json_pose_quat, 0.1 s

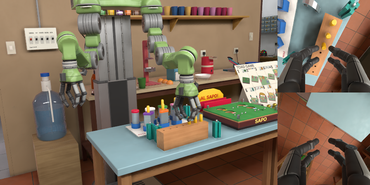R 427 -394 999, 0 0 -100, 84 54 0, 23, tips 18 -19 146, 18 20 147, -18 19 147, -18 -20 147. L 639 36 916, 0 0 -100, 94 35 1, 24, tips 18 20 147, 18 -20 146, -18 -20 146, -18 20 147. Base. Camera 1460 -588 1236, -88 43 -20, 45 89 -5
{"right": {"position": [0.427, -0.394, 0.999], "rotation": [0.001, -0.480, -0.877, 0.000], "gripper": 0.023, "thumb": [0.018, -0.019, 0.146], "index": [0.018, 0.020, 0.147], "middle": [-0.018, 0.019, 0.147], "ring": [-0.018, -0.020, 0.147]}, "left": {"position": [0.639, 0.036, 0.916], "rotation": [0.001, 0.570, 0.822, 0.002], "gripper": 0.024, "thumb": [0.018, 0.020, 0.147], "index": [0.018, -0.020, 0.146], "middle": [-0.018, -0.020, 0.146], "ring": [-0.018, 0.020, 0.147]}, "base": [0.000, 0.000, 0.000]}

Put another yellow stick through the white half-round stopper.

{"right": {"rotation": [0.001, -0.480, -0.877, 0.001], "gripper": 0.024, "middle": [-0.018, 0.020, 0.147]}, "left": {"position": [0.639, 0.036, 0.903], "rotation": [0.002, 0.570, 0.822, 0.002], "gripper": 0.019, "thumb": [0.018, 0.017, 0.146], "index": [0.018, -0.015, 0.145], "middle": [-0.018, -0.016, 0.145], "ring": [-0.018, 0.015, 0.146]}}
